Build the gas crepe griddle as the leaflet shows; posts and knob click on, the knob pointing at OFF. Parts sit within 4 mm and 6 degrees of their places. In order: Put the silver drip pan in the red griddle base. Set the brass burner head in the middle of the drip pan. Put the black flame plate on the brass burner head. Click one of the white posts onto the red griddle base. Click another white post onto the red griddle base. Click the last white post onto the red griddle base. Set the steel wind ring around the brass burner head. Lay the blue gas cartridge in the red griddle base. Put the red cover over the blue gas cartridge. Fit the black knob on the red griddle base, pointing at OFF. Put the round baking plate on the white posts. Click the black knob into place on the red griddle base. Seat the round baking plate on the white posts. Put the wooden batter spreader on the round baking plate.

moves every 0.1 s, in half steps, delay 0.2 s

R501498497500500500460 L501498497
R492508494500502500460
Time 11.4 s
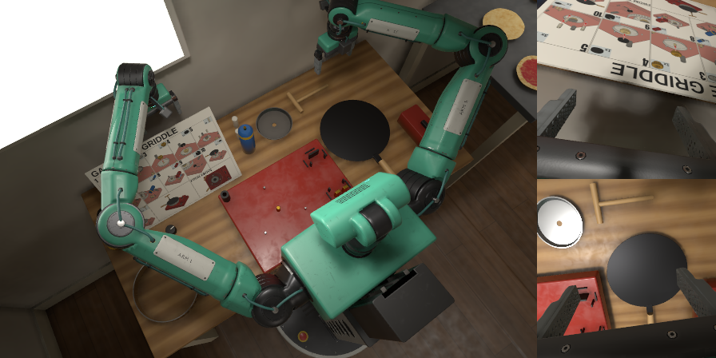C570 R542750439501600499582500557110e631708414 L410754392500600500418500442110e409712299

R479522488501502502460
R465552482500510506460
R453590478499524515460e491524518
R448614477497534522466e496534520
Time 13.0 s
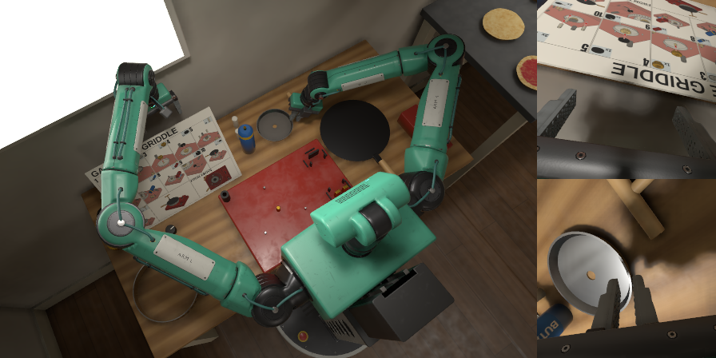C570 R514815427466594498594534502015e620731427 L410754392500600500418500442110e409712299

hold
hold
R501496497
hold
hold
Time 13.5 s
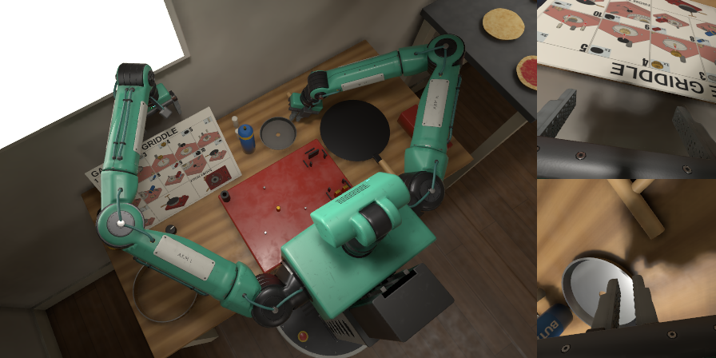C570 R514815427466594498594534502015e620731427 L410754392500600500418500442110e409712299

R501496497
R504488492500494500500
R508482485500486500500
R509488482500474500500
R509500482499468498500
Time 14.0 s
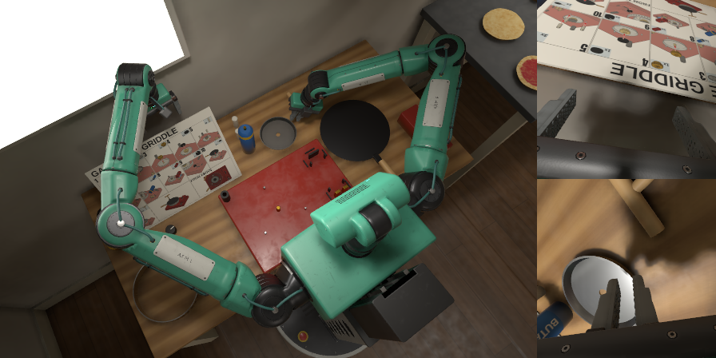C570 R514814426466594497594534506015e621731427 L410754392500600500418500442110e409712299

R510510480499474498500
R511514477500482500500
R508508485
hold
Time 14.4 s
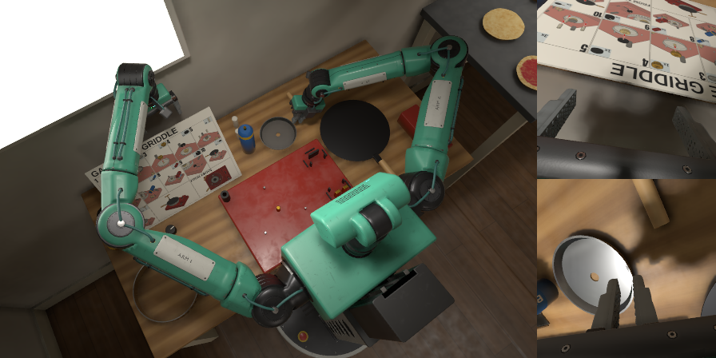C570 R516814422468594490591533524015e623734427 L410754392500600500418500442110e409712299

R501498497500500500500
hold
R499500498
R497508497
R492520494501500502500
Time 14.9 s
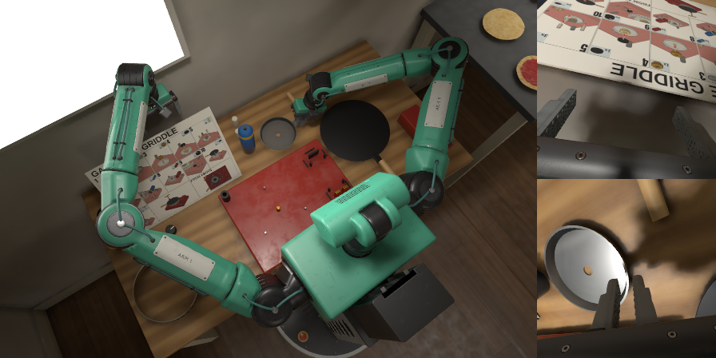C570 R517815421468594489590534526015e623734427 L410754392500600500418500442110e409712299

R489532493e475506508
R487536494
R490524495
R495514497
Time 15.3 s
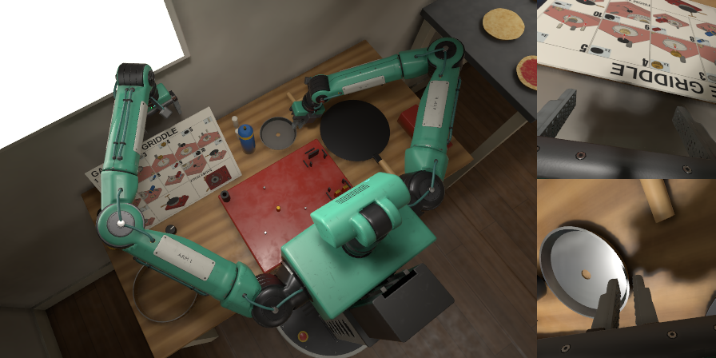C570 R515821420468594489590534526015e619735428 L410754392500600500418500442110e409712299

hold
hold
hold
R501502497500500500485
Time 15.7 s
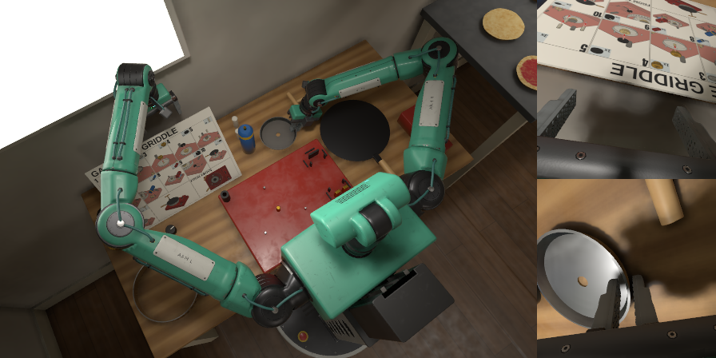C570 R514823420467594489590534526015e618736429 L410754392500600500418500442110e409712299

hold
hold
hold
hold
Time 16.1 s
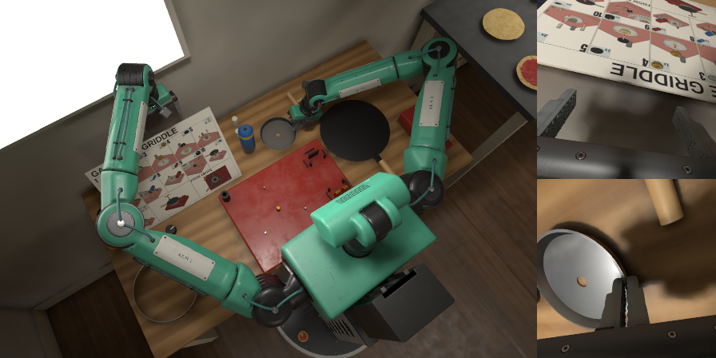C570 R514824420467594489590534526004e618736429 L410754392500600500418500442110e409712300

hold
R501482497
R501460497
R502434493502498499500
R505418484500492500500
R513412462500476500500e519470487
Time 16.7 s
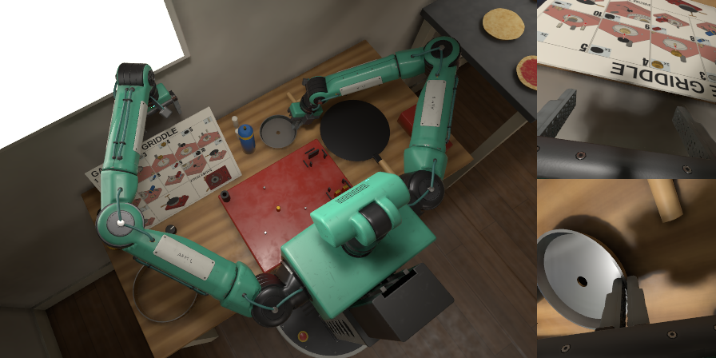C570 R514816419468594490590534527004e620733428 L410754392500600500418500442110e409712299

R518414441500458500500e517472488
R515428419500446500500e502480493
R506448403500440500500e482486502
R492466393498436501500e454486509
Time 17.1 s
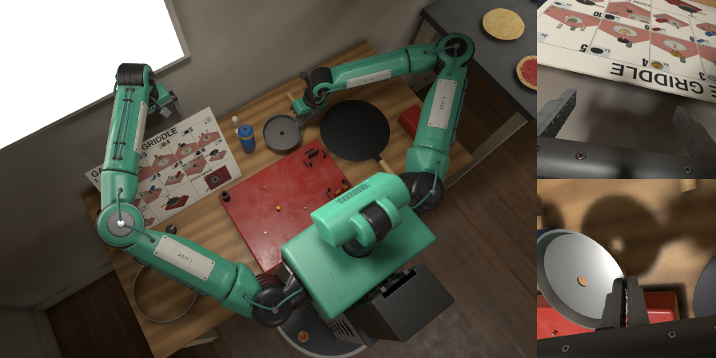C570 R517798408472594481579534551004e623727425 L410754392500600500418500442110e409712299

R480482389498436501500e431488514
R470494390500436500500e406492516
R463502394498438501500e393496514
R460508397498438501500e381504510
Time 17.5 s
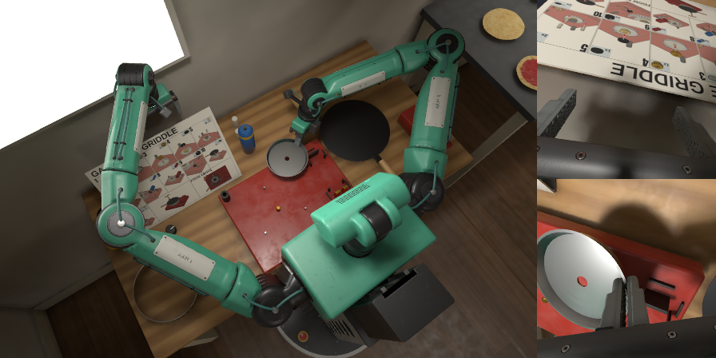C570 R514794384484594470545534583004e609724427 L410754392500600500418500442110e409712300

R457512402499440503500e377506503
R455516409499452503500e380508495
R457516420498466501500e391510490
R463514434500480500500e417508490
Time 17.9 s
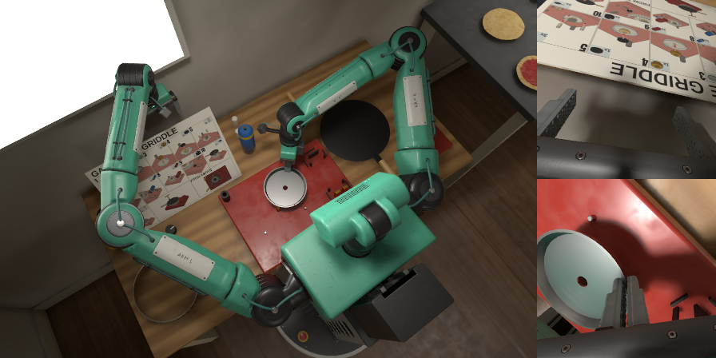C570 R504796363498594466506534594004e583724428 L410754392500600500418500442110e409712300

R474510452e442506490
R488504477e473504494
R498500494e496504501
R504498499498500501500e503506503
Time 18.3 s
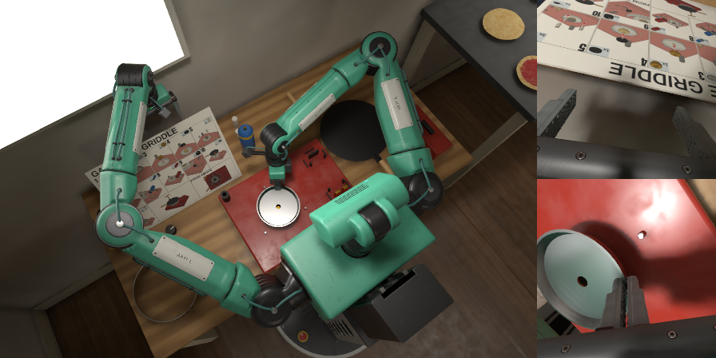C570 R498799353502594466498534594004e569724425 L409754392500600500418500442110e409712299

Re503504501
R502498499
hold
R503502503498500501500
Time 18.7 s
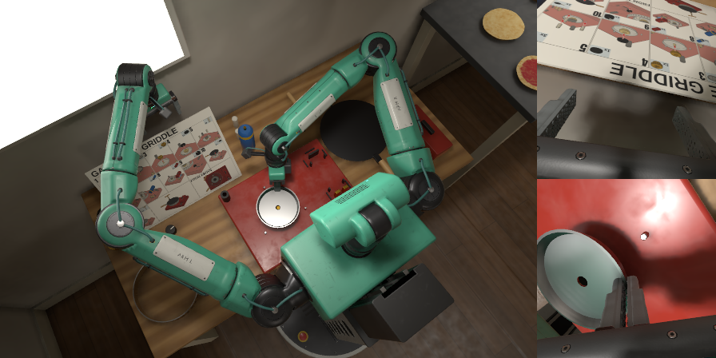C570 R498799353502594465497535594004e569725425 L410754392500600500418500442110e409712299

R504508505496500501500
R504510505
R503512501
R501512497
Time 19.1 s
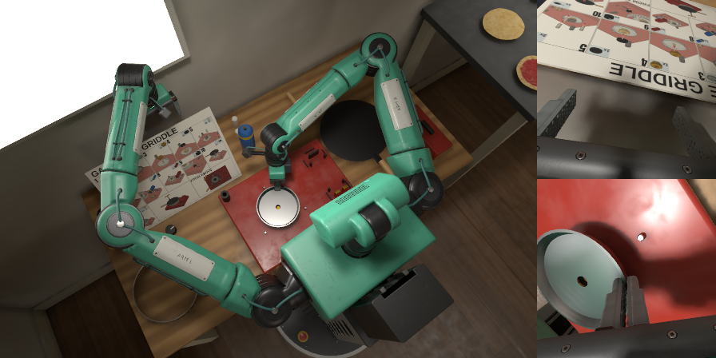C570 R498801354501593464497536593004e570727426 L410754392500600500418500442110e409712299

R501514497
R502522499
R502526499
R502520499
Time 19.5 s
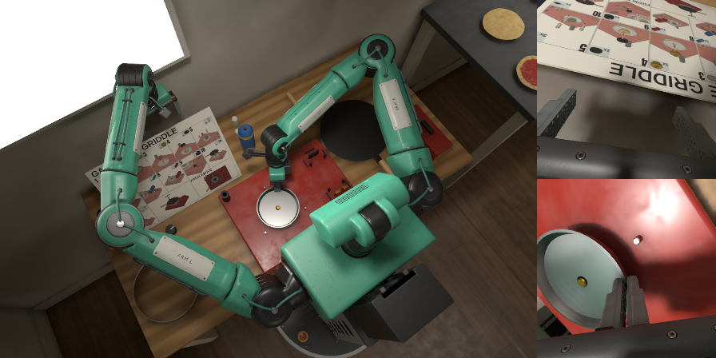C570 R498805354501593464497536593004e569729426 L410754392500600500418500442110e409712299

R502512499
R502506499
hold
hold
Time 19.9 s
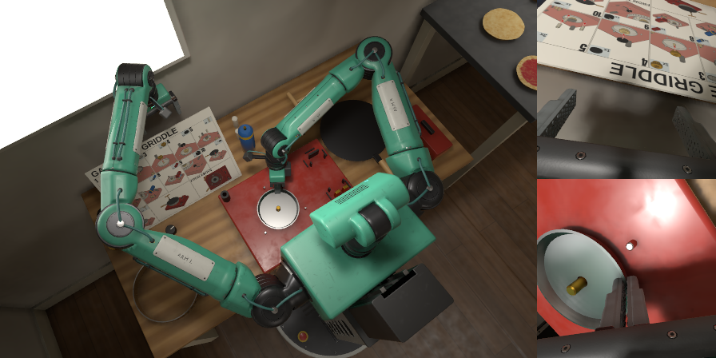C570 R498808354502593464497536593004e568731427 L410754392500600500418500442110e409712299

R502500499500500500511 L513480483
L529466461
L548470429e486482444
R502500499 L563486405e479486423
R503482503 L571492396e479494418
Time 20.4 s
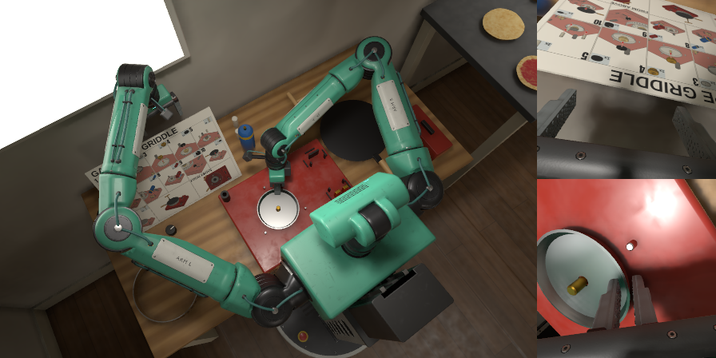C570 R498808354502593464497536593014e568731427 L414750386500600500418500442110e407710292

R503456509e516478499 L570496401e484498425
R502430514e522464495 L560496419e489500442
R502412512e523462494 L543498439e494500462
R502406506e520462491 L523498469
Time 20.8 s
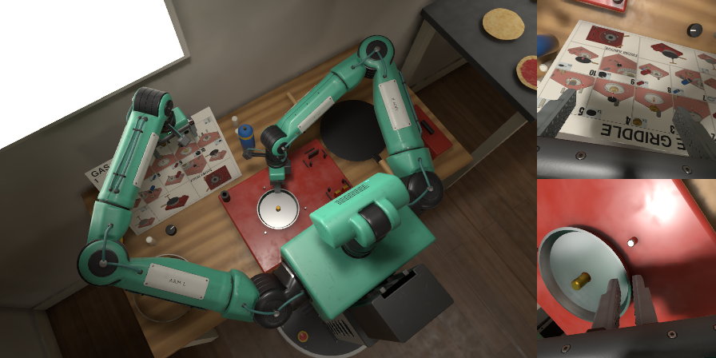C570 R498802355502593464497536593015e571726426 L428749365500600501418500442110e404708275

R502410499e516462491 L510498491
R503426497e510470491
R503448497
R503472497
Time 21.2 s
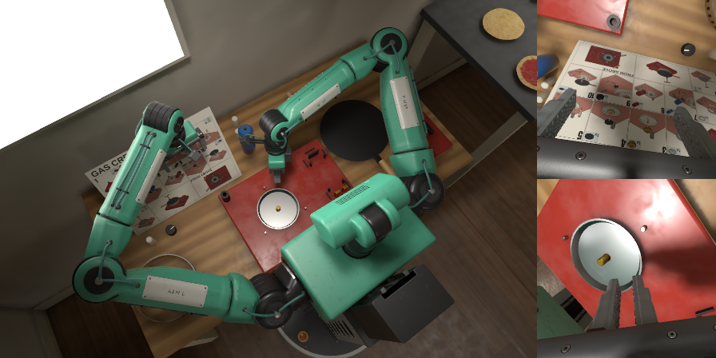C570 R498782356501593464497536593015e575717424 L432749359500600500418500442110e403708272

hold
hold
hold
hold
